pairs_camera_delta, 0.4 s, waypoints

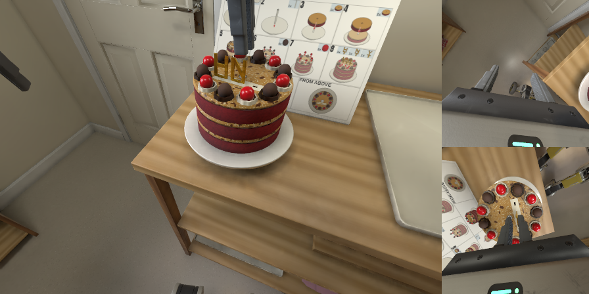R 37 -164 308, 15 72 68, -49 65 -58, 13. L -380 -106 329, -4 45 89, 99 -11 10, 68. Base. Camera 356, 0 -67 -74

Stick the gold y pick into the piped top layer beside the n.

R: position x=+83 y=+6 z=-17 rotation rx=-0.5 ry=-1.1 rz=-1.1 | L: position x=+0 y=+0 z=+0 | base forward=+0 left=+0 turn_left=+0.0
